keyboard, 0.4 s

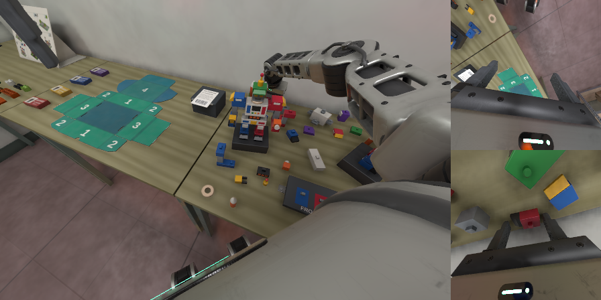R 220 439 652, 21 91 35, -85 0 52, 67. L -267 74 175, 0 100 0, -91 0 -42, 110. Base. Head -25 52. Camera 457, 0 79 62, 100 0 0

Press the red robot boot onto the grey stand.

R> x40
